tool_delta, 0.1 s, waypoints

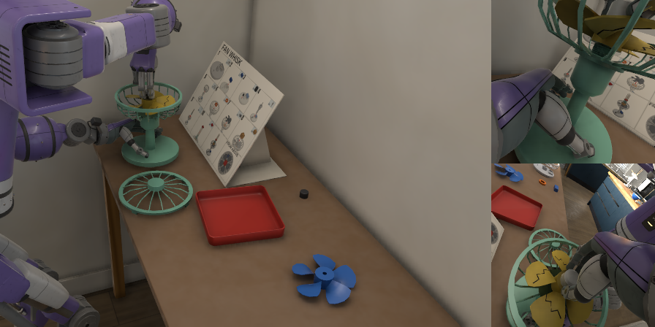R -227 617 1325, 0 100 0, -4 0 -100, 27, tips 15 24 124, 24 67 125, 6 67 125, -10 43 56. L -224 781 1324, 87 49 -9, -21 19 -96, 96, tips 18 8 123, 21 -106 124, 4 -106 125, -13 -107 121. Base. Camera 822, 4 53 85, 100 -7 0

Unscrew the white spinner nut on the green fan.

R500500501500500514505t500496500i500504500m500504500r500500501 L497503502499499500500t491499500m500500500r497506502 B501500500
